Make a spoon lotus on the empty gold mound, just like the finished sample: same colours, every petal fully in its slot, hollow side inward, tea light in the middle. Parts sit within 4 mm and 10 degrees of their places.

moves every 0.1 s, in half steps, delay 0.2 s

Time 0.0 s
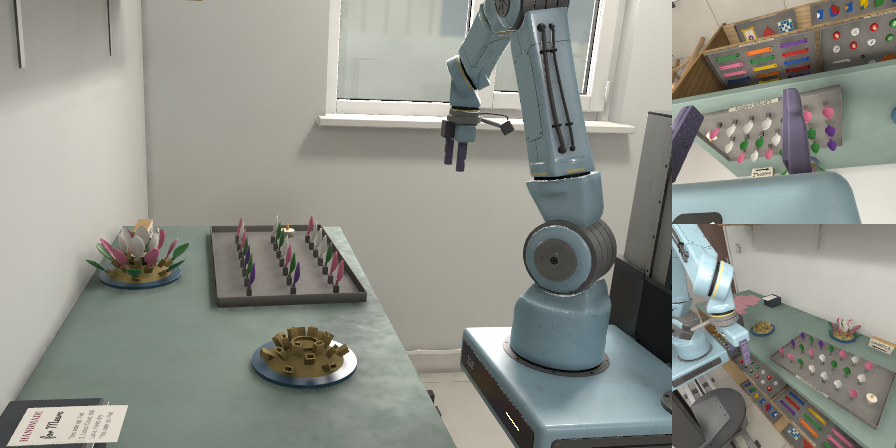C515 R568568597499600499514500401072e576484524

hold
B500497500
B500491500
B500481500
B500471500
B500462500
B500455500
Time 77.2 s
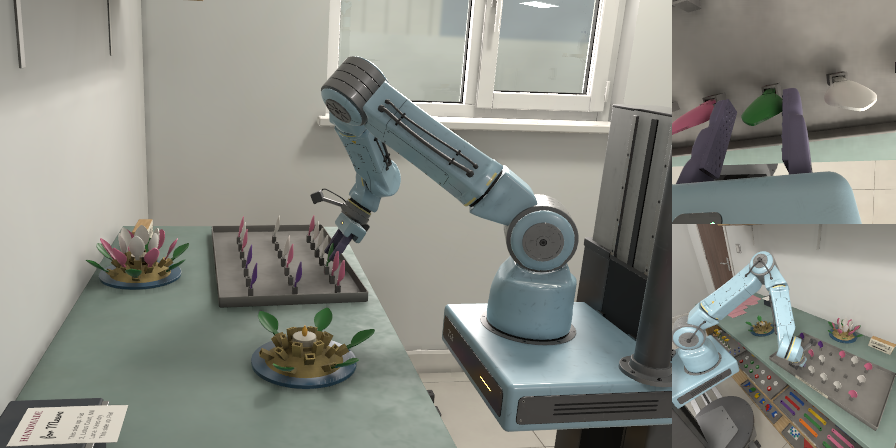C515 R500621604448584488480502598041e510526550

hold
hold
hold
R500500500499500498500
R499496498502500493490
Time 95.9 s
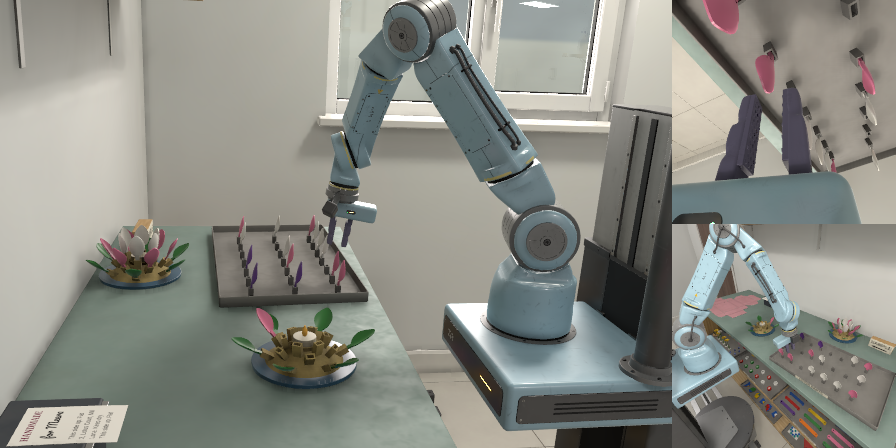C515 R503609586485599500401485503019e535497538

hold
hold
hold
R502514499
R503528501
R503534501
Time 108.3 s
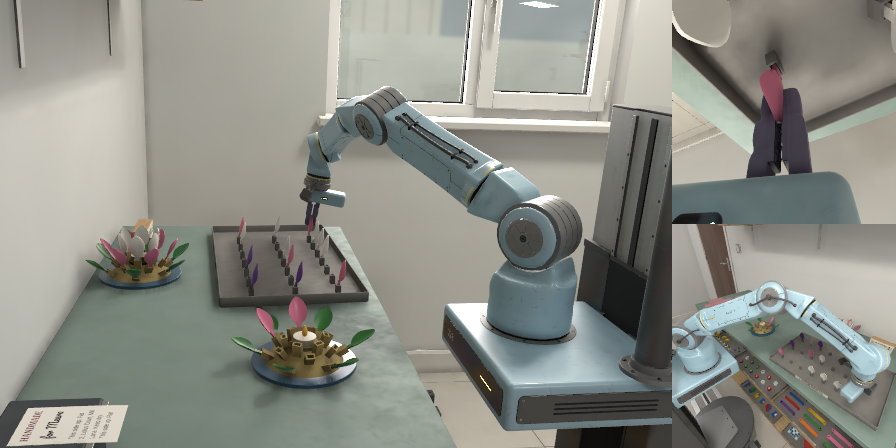C515 R487620662484599500401484503003e526540592

R499492498502500499500
R499480498
R500466500
R503466501
R502474499
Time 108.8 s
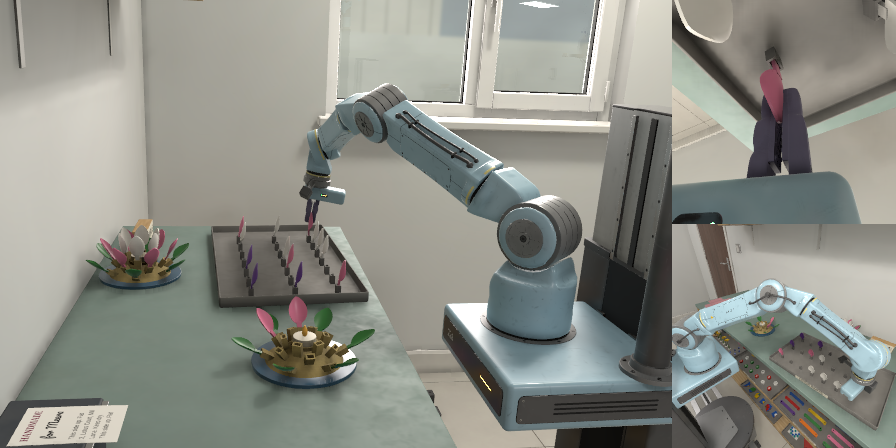C515 R487616661484599501401484503003e526538591

R500486500
hold
hold
R498484494
R499466484
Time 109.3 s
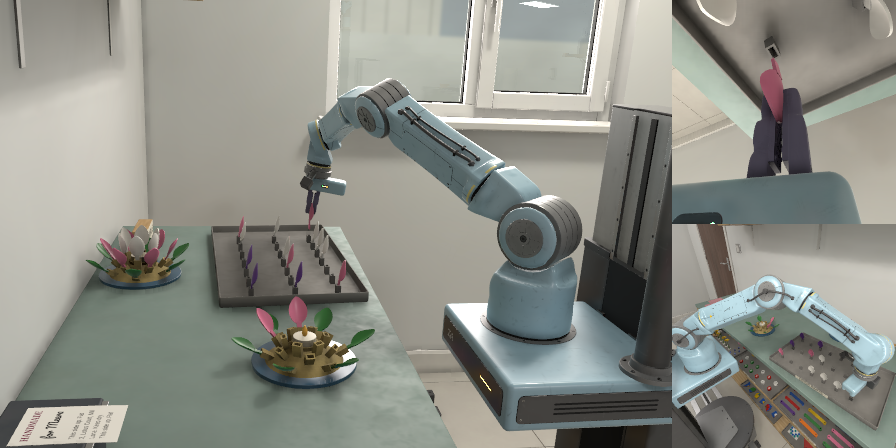C515 R488612661484599500401484503003e527536590

R496450455502500499500
R495448426503498497500
R491448402506494492500
R492458391507492489500
R489468382507490489500e490438392
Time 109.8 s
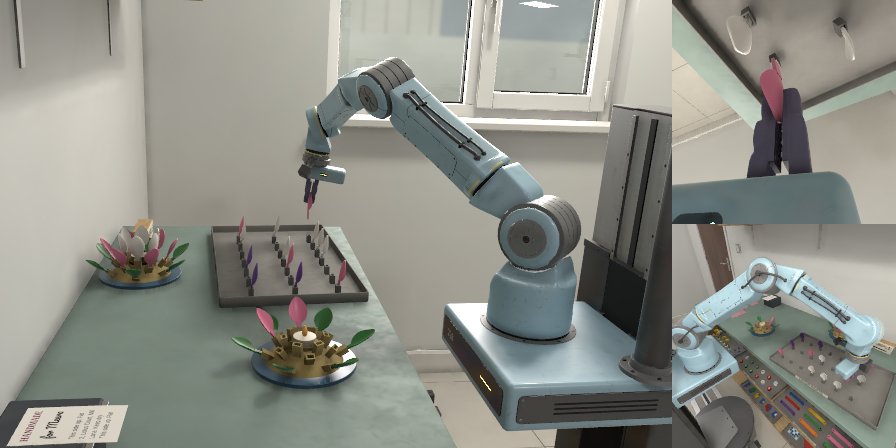C515 R486600647486599503401486501002e526522576

R490474377507490489500
R488478378506490487500
R488482378508490487500
R488488378507490489500
R489490375507488489500
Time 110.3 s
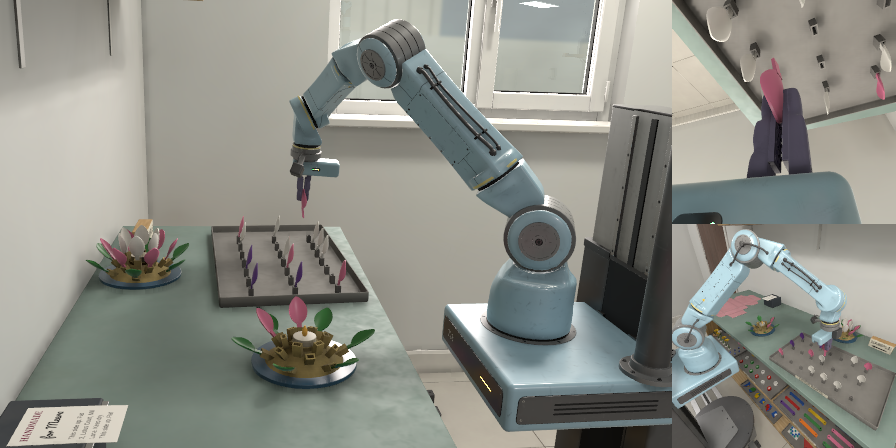C515 R484594617495600508400495492002e525509553

R490490377506490487500
R487494376506490487500
R488496378506490487500
R488498378506490487500
R487500376506490487500
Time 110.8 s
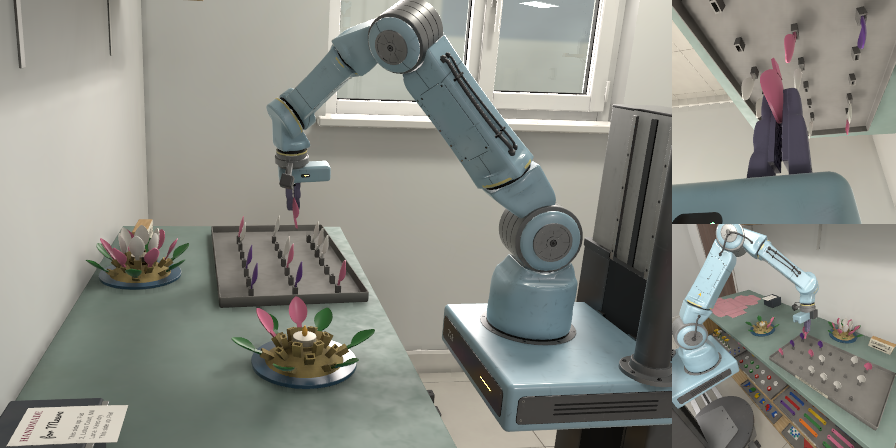C515 R481591581505599516402508481002e529501523

R488502378506490487500
R490506377506490487500
R490508379506490487500
R488508380505490488500e504518427
R488510378504490486500
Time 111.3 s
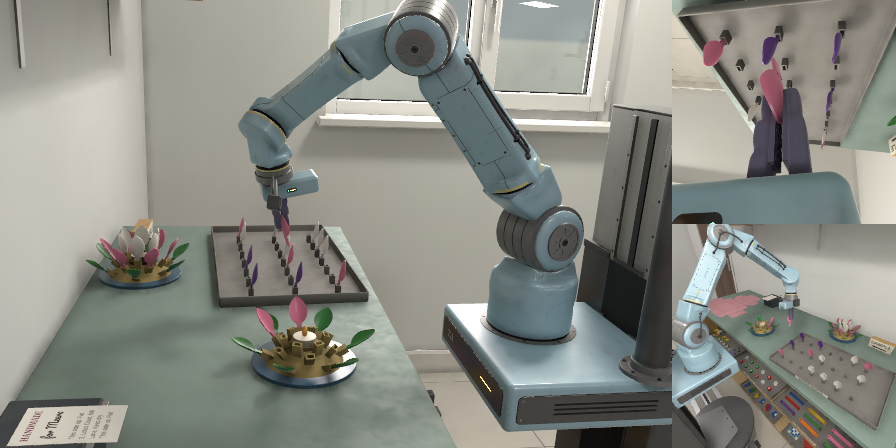C515 R478592547515596524406521473003e533502502

R489514375504492486500
R490516379505492488500
R490518379505490488500
R490522379504490486500
R491528381504490486500
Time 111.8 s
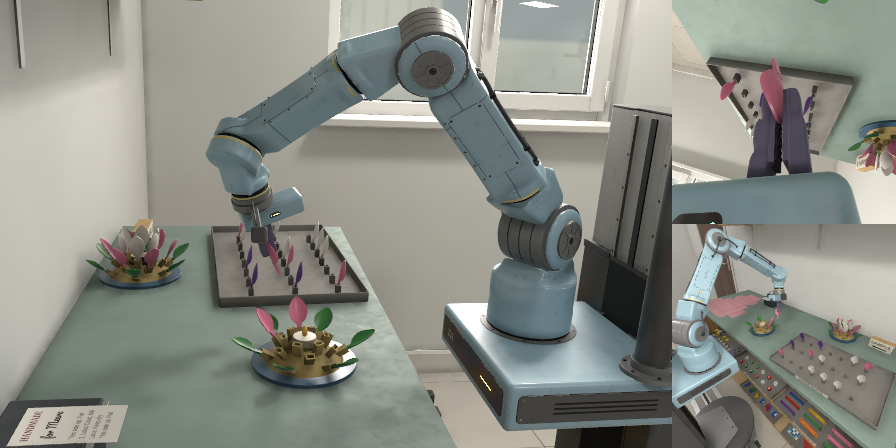C515 R475595517523593529411532467003e533507487

R491532383505492488500
R496540392503494491500
R500546410500496494500
R505542444
R508534474
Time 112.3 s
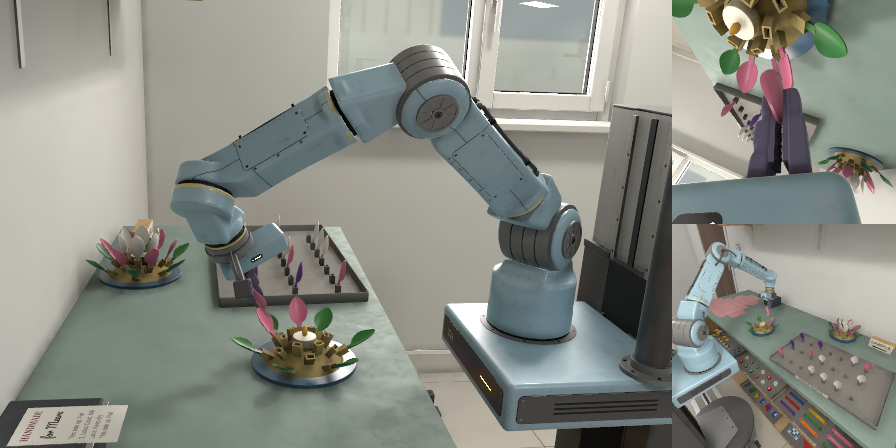C515 R474604486531589535418543462003e531520472

R506520494500500500500
hold
hold
hold
R507508508499498498500
R514518517
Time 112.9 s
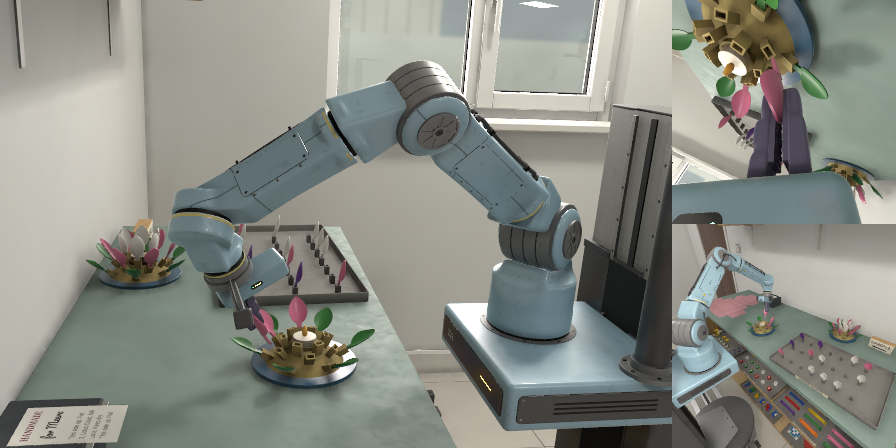C515 R475610480531588535419544462002e530525468

R516522518499500498500
R515522514
R512520511
R511518507
R508512506
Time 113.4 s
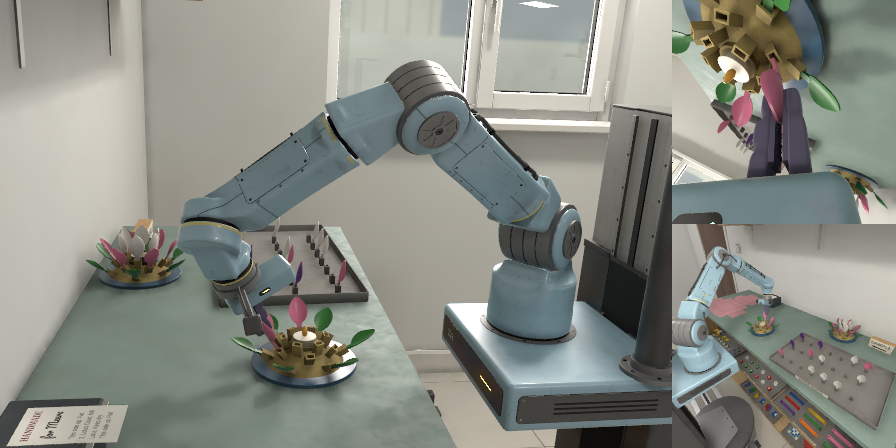C515 R478614484533588534420545461002e530524468

R506508504
R503504501
hold
hold
R501502502500500500513
hold
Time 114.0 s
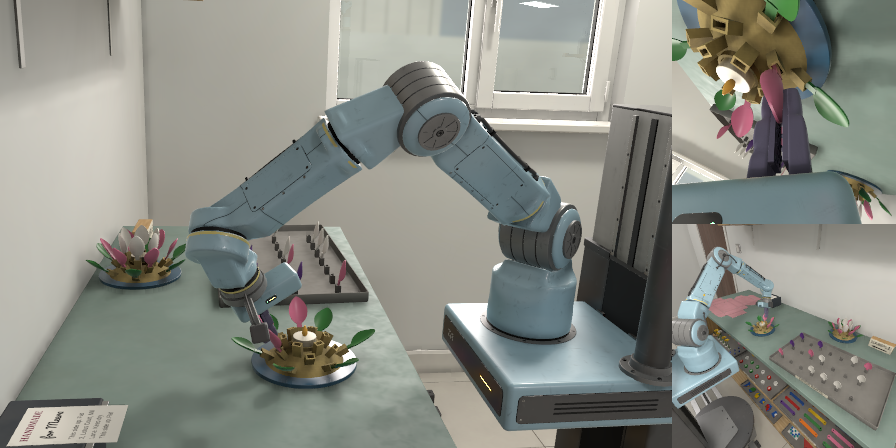C515 R480617485532588534419545461002e530525468

hold
hold
R495496497
R489492491
R482480485
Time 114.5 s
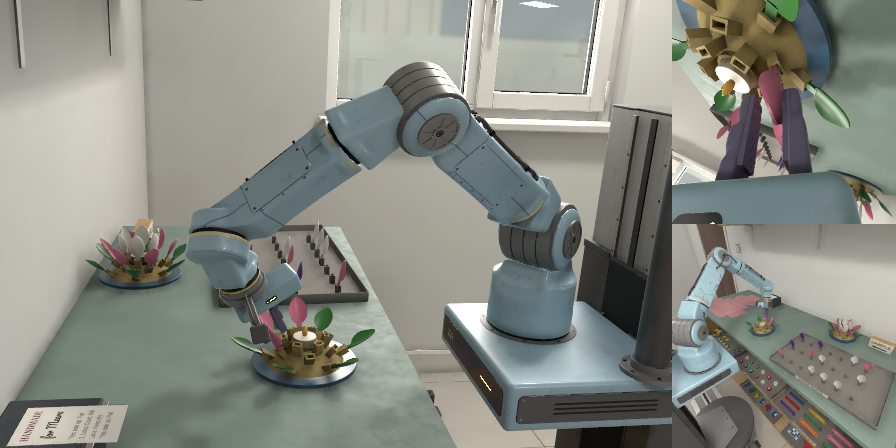C515 R480617485532588534419545461019e530525468

R481462481
R486456490
R494466506
R504478532499502504500
R519486565497506509500e521462520
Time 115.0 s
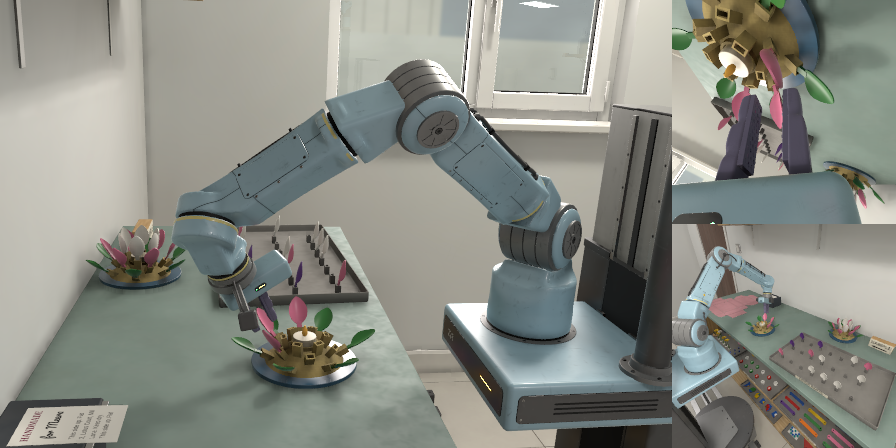C515 R476609482532588534419545461019e530523469

R530490591495512516500
R535494608492516521500
R538496616490518526500
R539496620490520526500
R538498618489520525500
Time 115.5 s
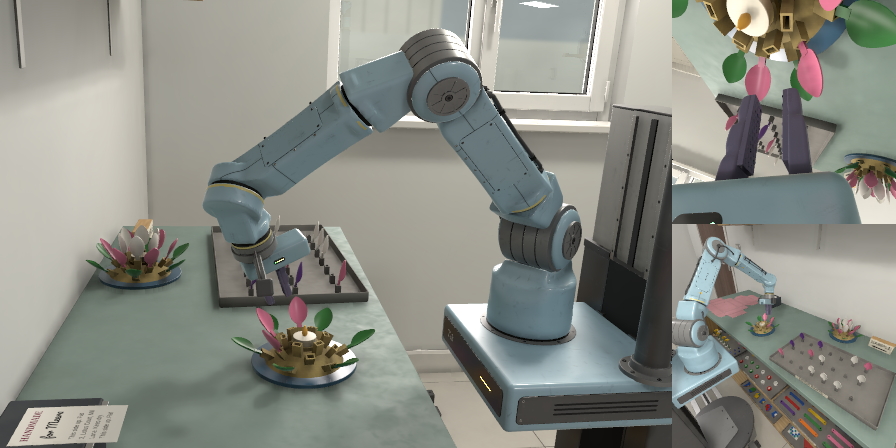C515 R483606504522594527411531468019e537509480

R538500618489520525500
R541500619487520525500
R540500615487520523500
R541502619487520523500e506470595
R541504619486520521500e500482584
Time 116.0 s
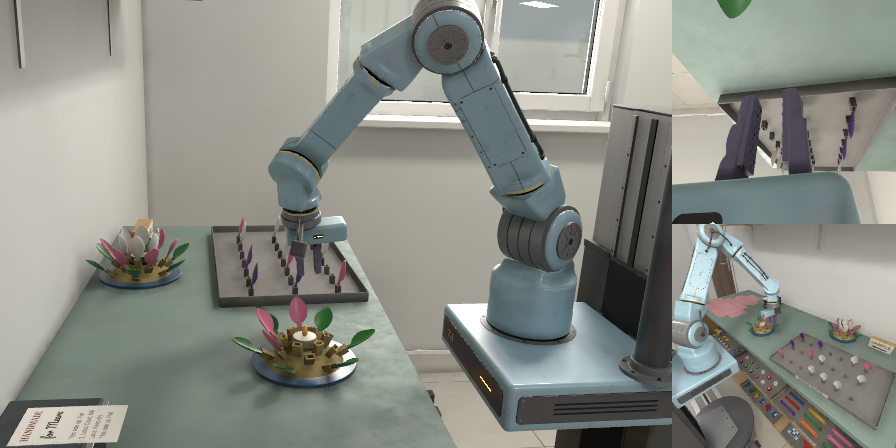C515 R492606533505599515402508482019e540498497

R538504612485518519500e493492576
R535506600488516516500e491498575
R529508583491512511500e494500571
R520512561494506506500e491504557
R512512536
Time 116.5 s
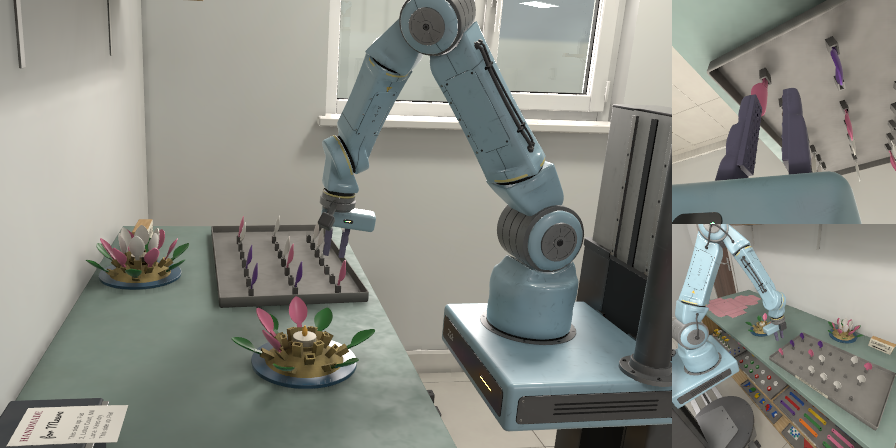C515 R502607564487599503401487500019e539494521

R505508515
hold
hold
hold
hold
R504512499
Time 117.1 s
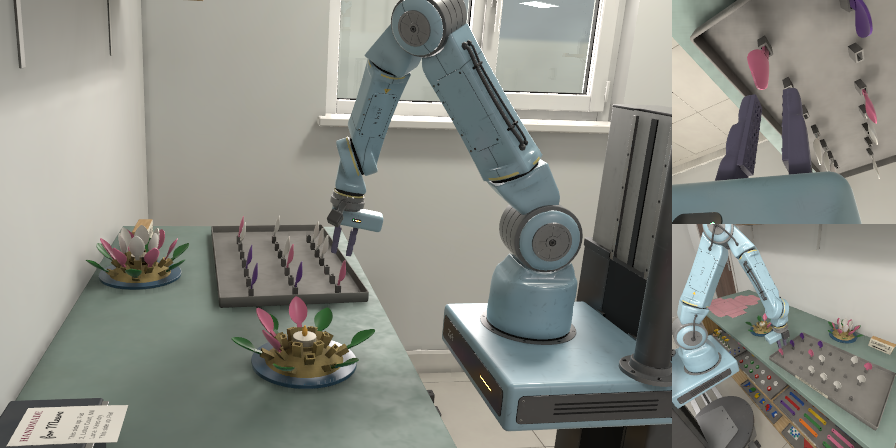C515 R505610573484599500401484503019e538495529

R510526499501500502500
R509532501
R506530500
R502526499
R500520500
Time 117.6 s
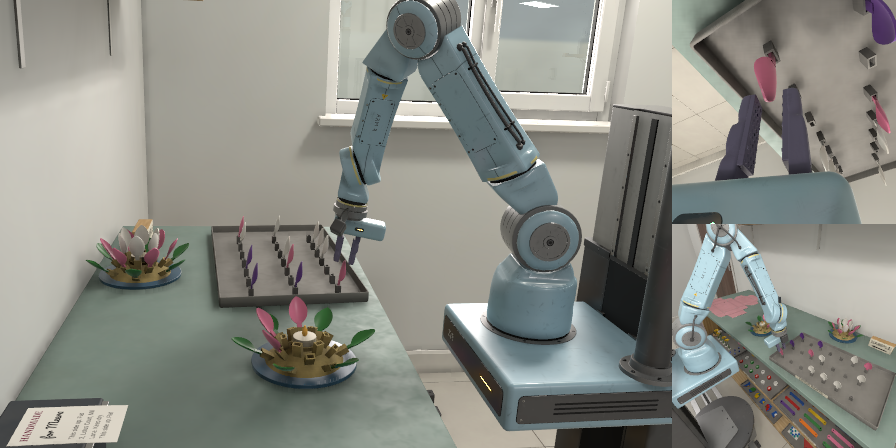C515 R507615573483599501401483503019e536496533

R500514500
R500510500
R502506499
hold
R500500500
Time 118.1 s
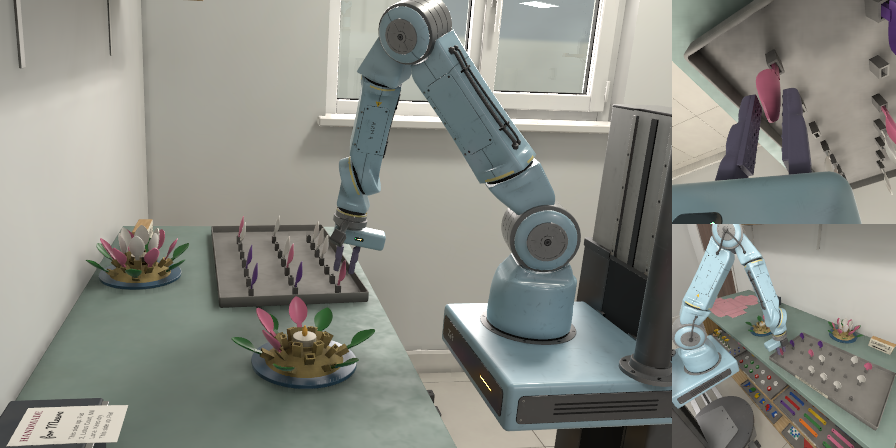C515 R507619573483599501401483503019e533498536

R498500501500500500481
hold
hold
hold
hold
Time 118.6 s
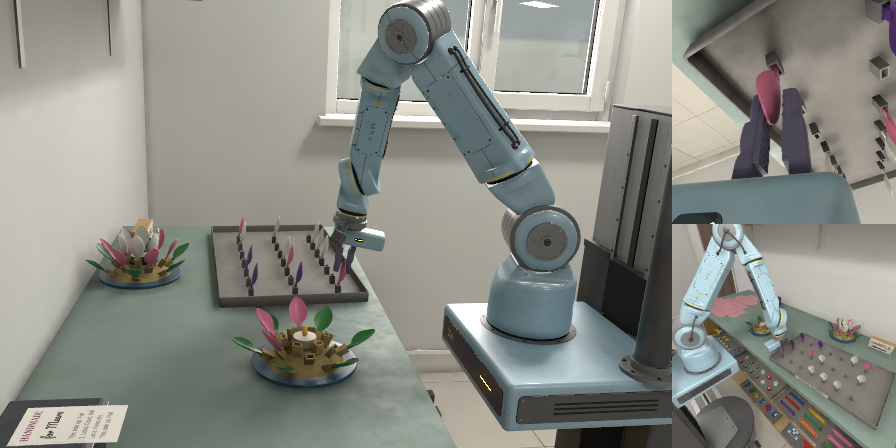C515 R507619573483599501401483503004e533498536

hold
hold
R500496500
R500490500
R500478500
R500466500
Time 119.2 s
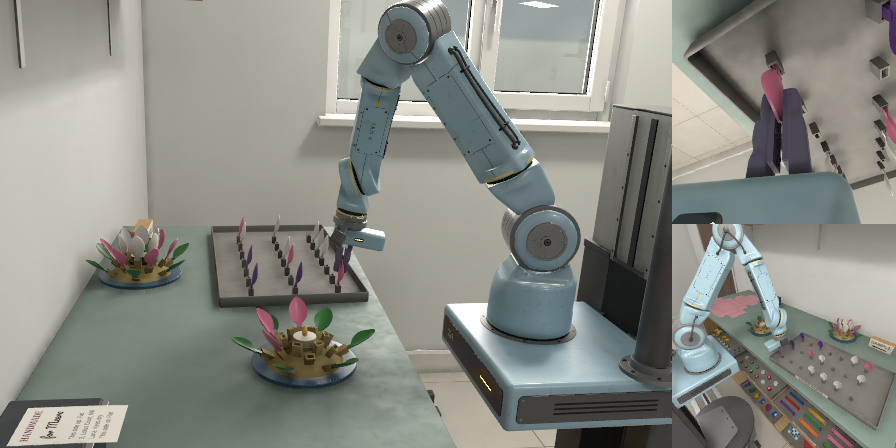C515 R507619573484599501401484503003e534498535

R502466499
R502476499
hold
R498496501
hold
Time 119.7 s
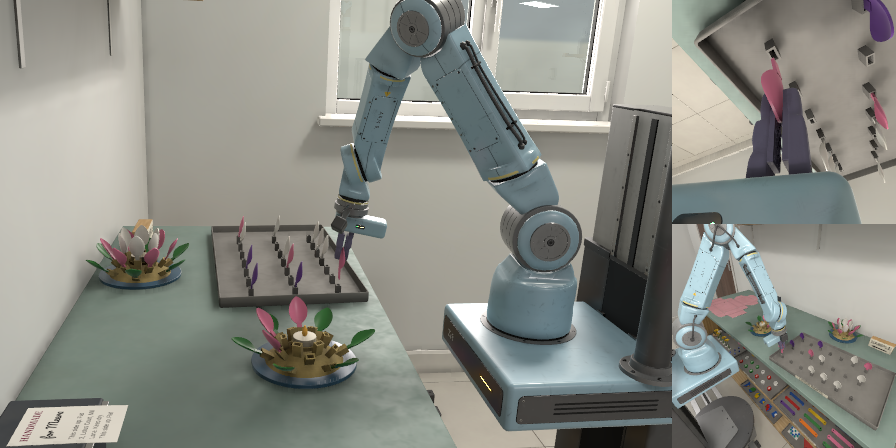C515 R507612573483599501401483503003e538495531

R500500500
hold
hold
R499486492
R497472478502496499500
R493468446508482499500
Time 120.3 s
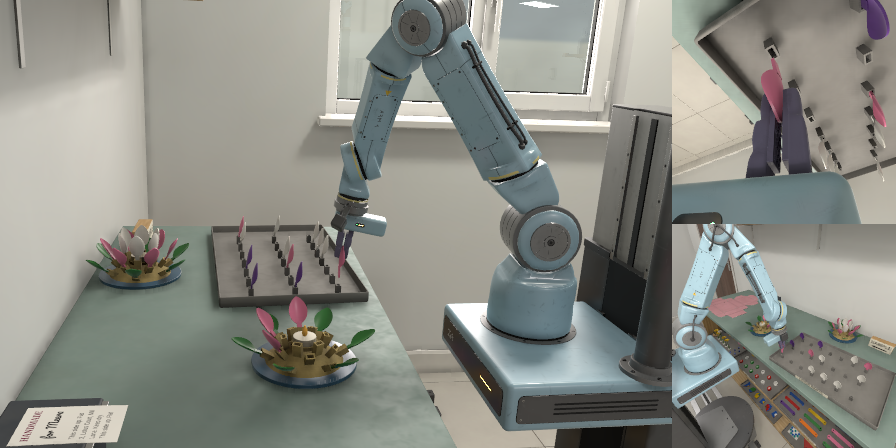C515 R507612573484599501401484503003e538495531

R489472415515468499500
R489478394520458498500e554476434
R488484386523450494500e552480439
R485488383525446492500e543488440
R487492382523446493500e534496436
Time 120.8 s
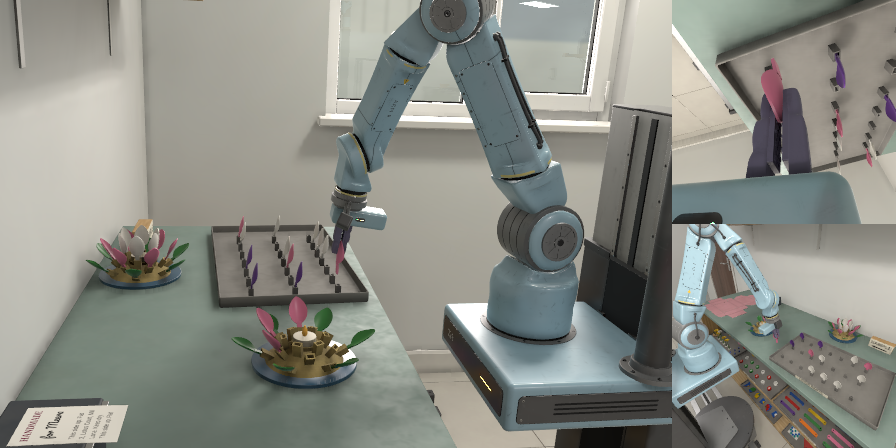C515 R505604556484598507403485480003e549489518

R488494384523448493500e527502434
R488496386524450490500e521508434
R487500382525448488500
R488502380525446486500
R490502379524446484500
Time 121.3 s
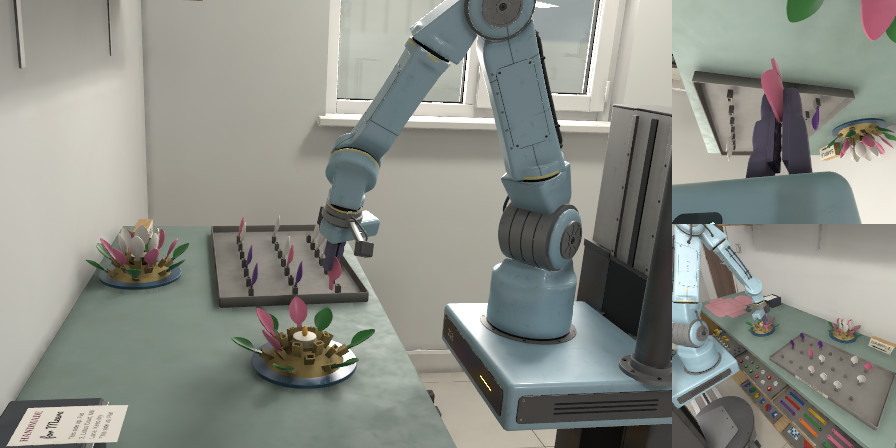C515 R502602521484596523428505431003e559489496

R490504379525446481500
R488508378525448479500
R488512380524450477500
R491518394521458481500
R491522415515470487500
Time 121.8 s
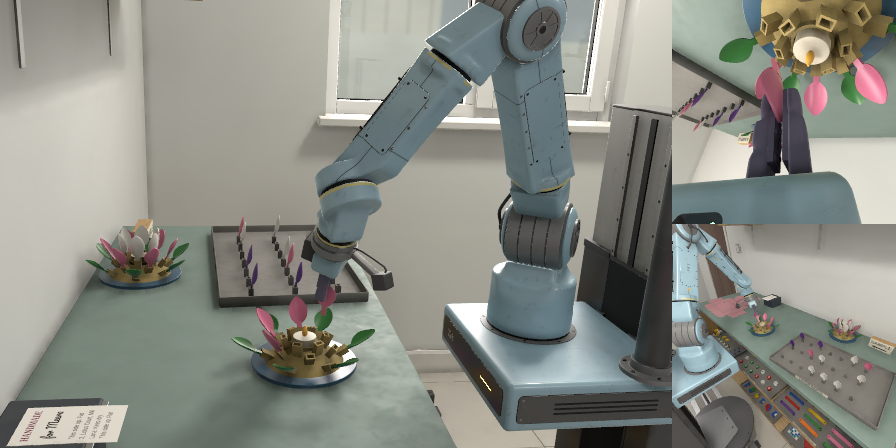C515 R499603491485592537468530410003e561495479

R492526448506484494500
R493528479501494497500
R495518497499498498500
hold
hold
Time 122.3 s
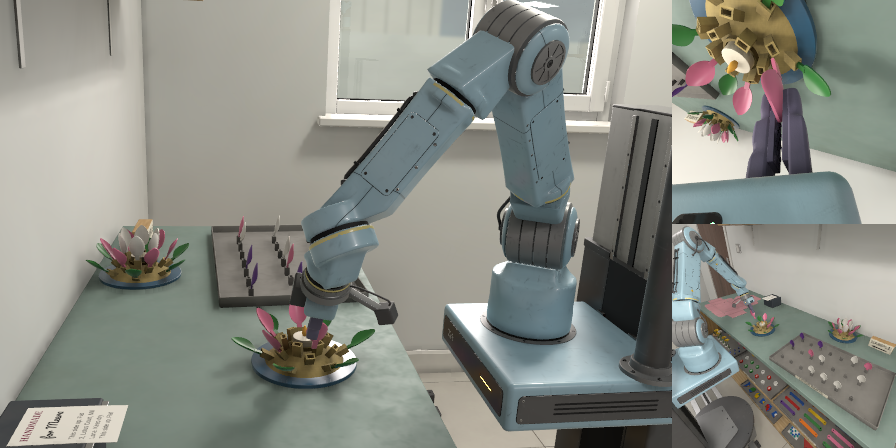C515 R497610472485589544494543410003e558505467

R499508511501500502500
R495518518
R496522520
R497520518
R499518515
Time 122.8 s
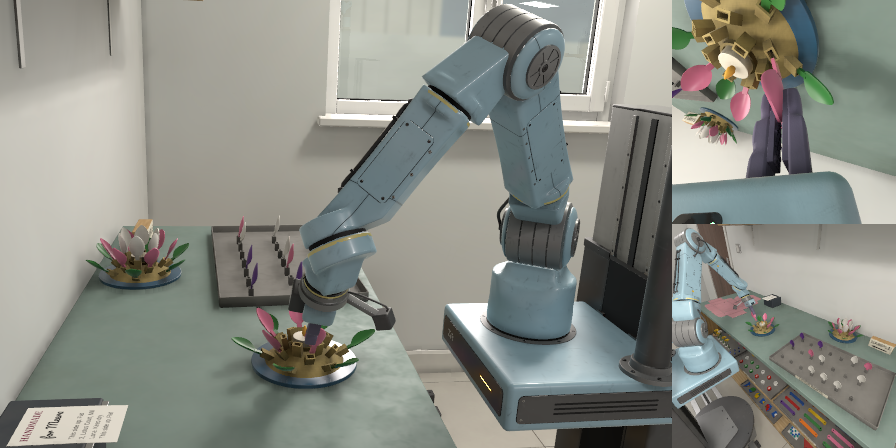C515 R496612474485589544495543410003e556506466

R497516511
R499512509
R497508505
R499504503
hold
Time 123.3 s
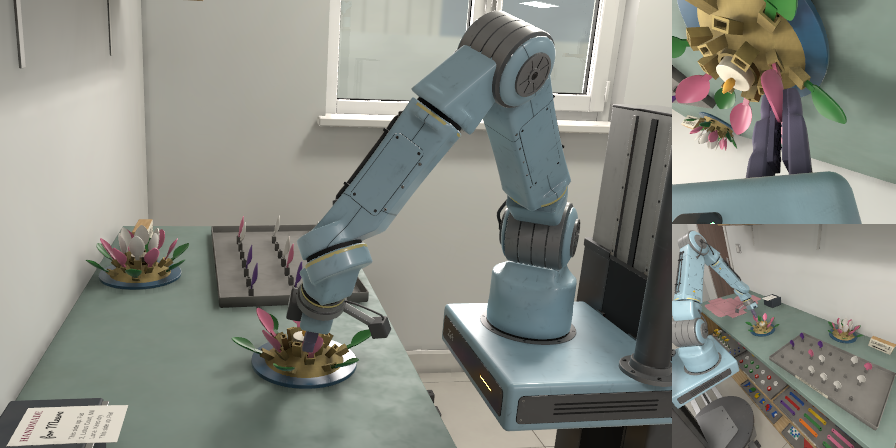C515 R496617478485589544495544410003e554508465

hold
R500500500
hold
hold
hold
R500500500500500500513
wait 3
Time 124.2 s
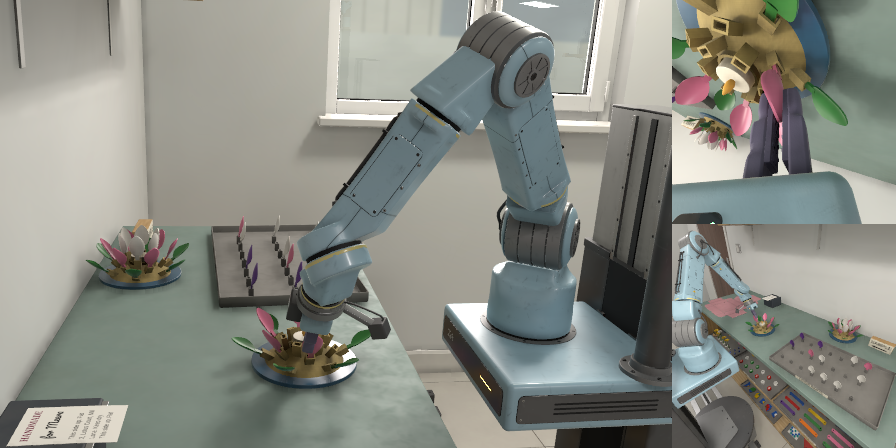C515 R496617478485589544495543410015e554508465

R499500498
R501498489
R503486482
R505466477
R508454474
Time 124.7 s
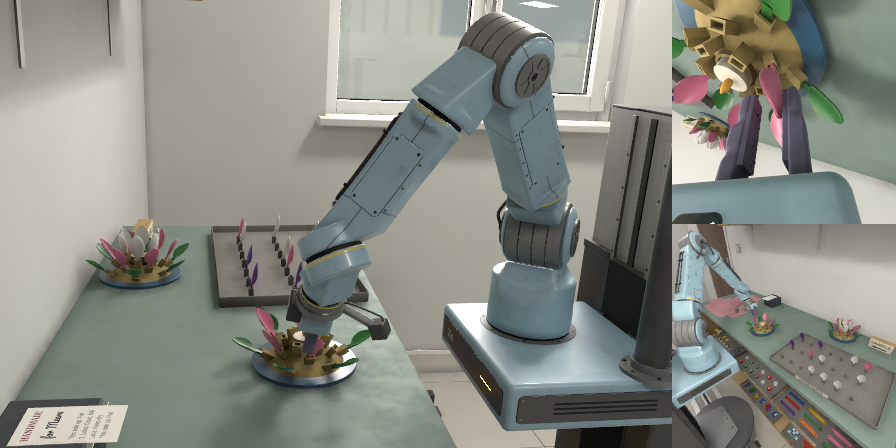C515 R496616476485589544495544410019e555508465

R508456474
R506466481
R505476490
R501484496
hold
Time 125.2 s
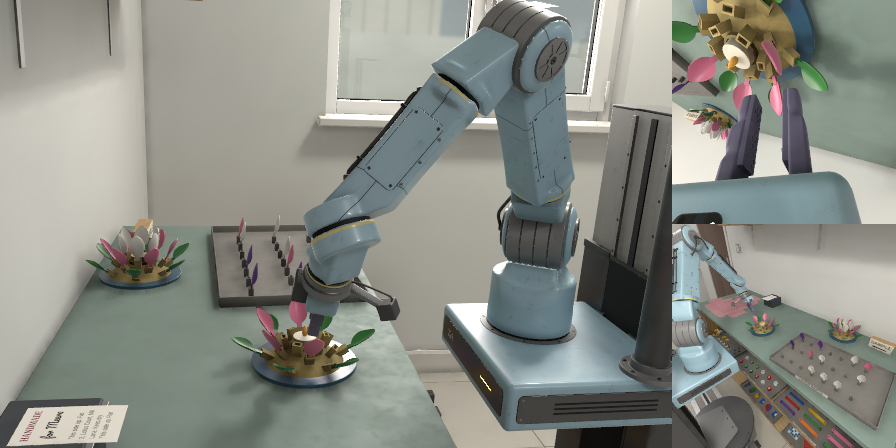C515 R498606470485589544495543410019e560503468

hold
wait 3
R502502499
hold
hold
hold
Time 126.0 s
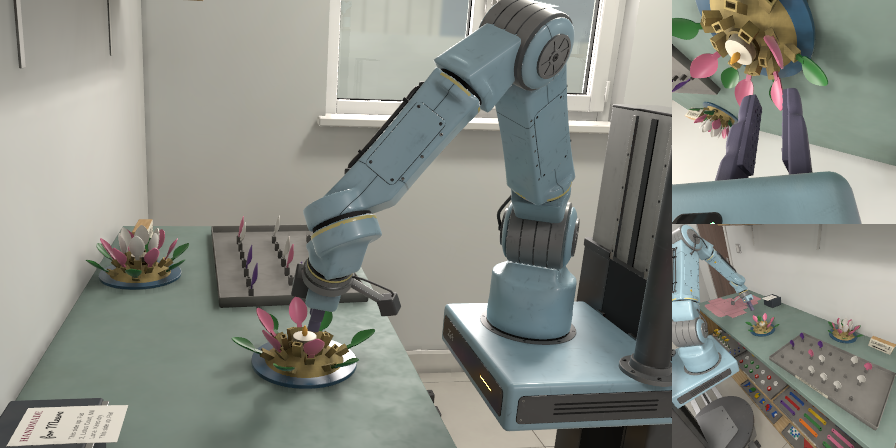C515 R498605470485589544495544410019e560503468

B500498500
B500490500
B500476500
B500462500
B499452500
B499445500
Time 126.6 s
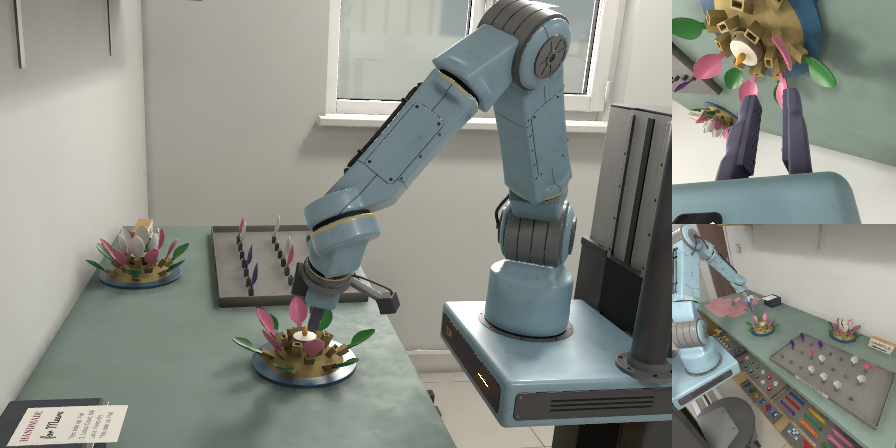C515 R497605476485589544495544410019e559503477

B500442500
B500442500
B500447499
B500455499
B500464500
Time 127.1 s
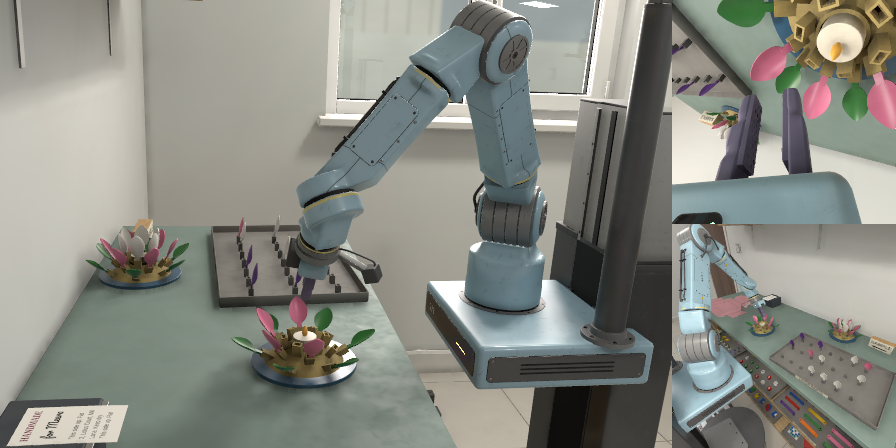C515 R493605507485589544495543410019e555503508

B500477500
hold
hold
hold
hold
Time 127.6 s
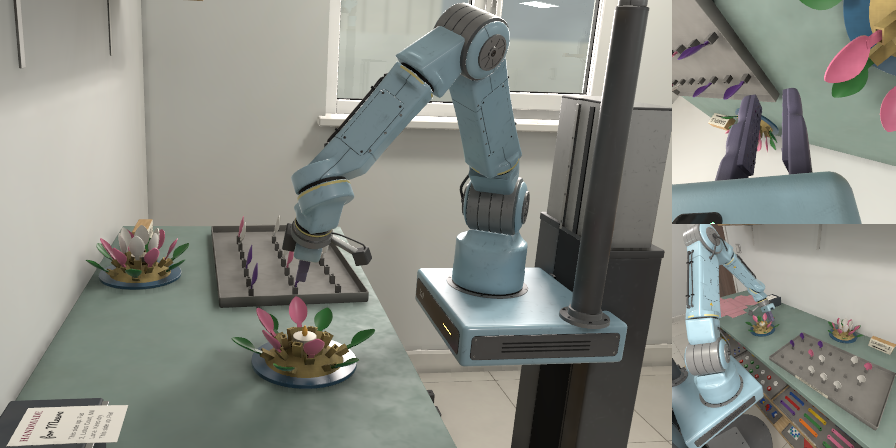C515 R491605521485589544495543410019e553503519

hold
hold
R499498515498502501500
R497498535497506503500
R491498557490520509500
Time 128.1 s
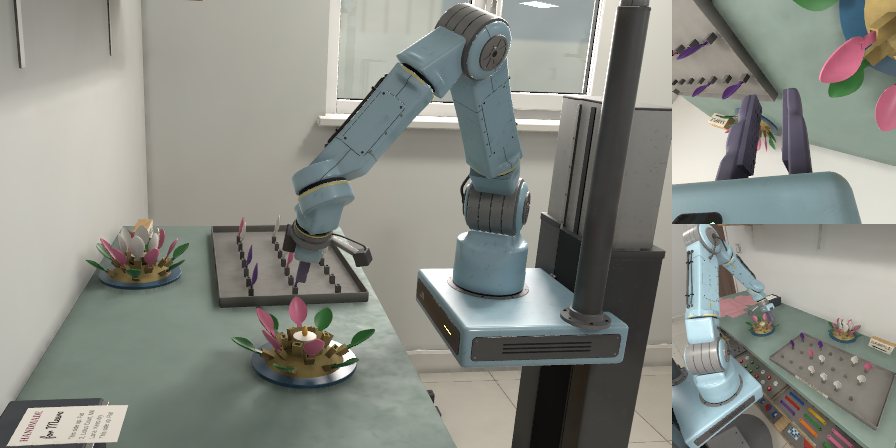C515 R491605520485589544494543410019e553503518

R488500573484534516500
R485500585477546520500
R486502593473554521500
R487502595473556521500
R487502595473558519500
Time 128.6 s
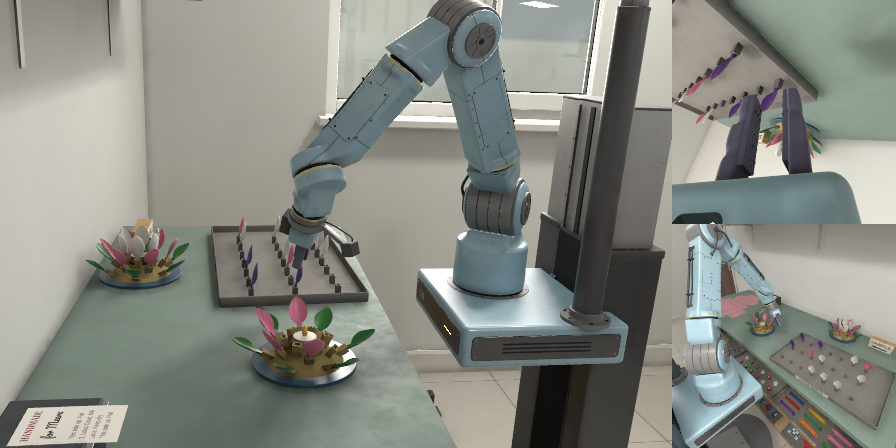C515 R487605541485593534458525413019e550497529

R486502593472558517500
R485502595471558516500
R488504599473558513500
R487504597474558511500
R489506594473558507500e468496576
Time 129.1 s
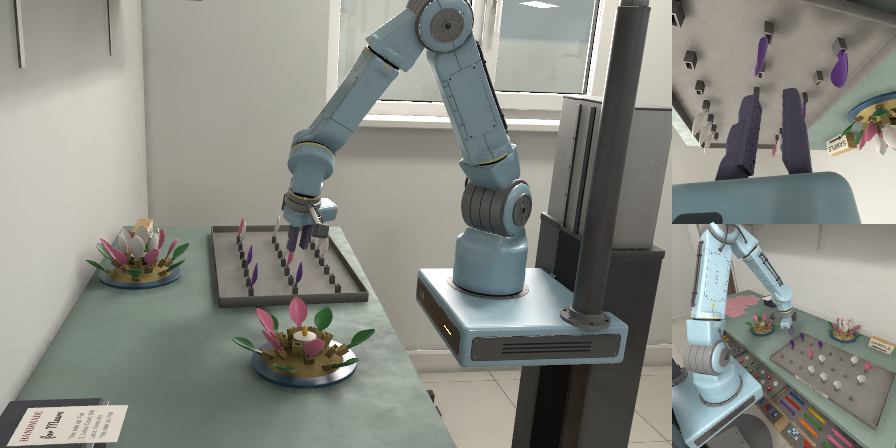C515 R483606567484597517416496446019e542493548

R488506592473556507500
R489508590476552504500
R491510583480544502500
R492514566486530502500
R495514542494514500500
